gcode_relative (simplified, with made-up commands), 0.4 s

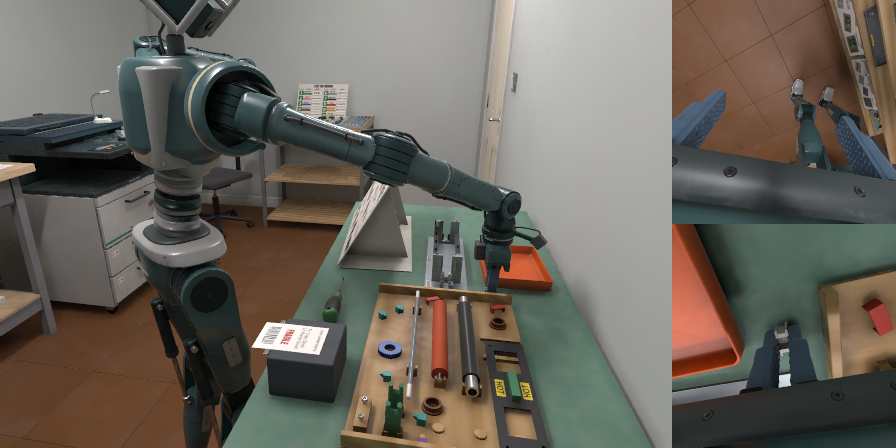R 486 -547 17, 0 0 -100, -76 -65 0, 11. L 367 327 268, 0 0 -100, 0 -100 0, 110. Base. Camera -370 -1065 532, 58 74 -35, 78 -62 -1

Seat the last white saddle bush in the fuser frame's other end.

T1 G91 G1 X1.5 Y6.5 Z23.2 A0.0 B0.0 C0.0 S0.0
